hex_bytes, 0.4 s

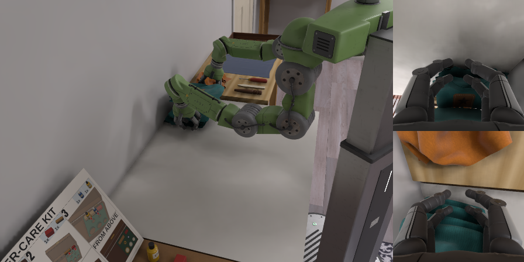R 11 866 1588, -30 95 10, 91 31 -29, 26, tips 18 -21 147, 18 21 146, -18 21 146, -18 -20 146. L -76 875 1314, 13 93 35, -95 2 30, 22, tips 18 19 147, 18 -19 147, -18 -19 146, -18 18 146. Base. Camera 916, -3 57 82, 100 5 0

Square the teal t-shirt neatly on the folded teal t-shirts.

8187FF804800800800CAD8008008008008008008008008008007F37F7818802802800800800D31800800800800800800800800800800800800800800800
